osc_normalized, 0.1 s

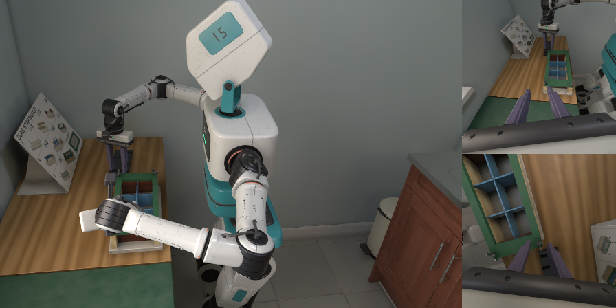R 462 -196 126, 0 0 -100, 92 -39 0, 44. L 444 284 286, 20 -74 -64, -97 -26 0, 44. Base. Camera 291 1126 1004, -17 -84 -52, -98 16 7

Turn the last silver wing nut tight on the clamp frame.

[0.000, 0.001, 0.103, 0.000, 0.000, 0.000, 0.32, 0.000, 0.000, 0.000, 0.000, 0.000, 0.000, 0.32, 0.000, 0.000, 0.000]
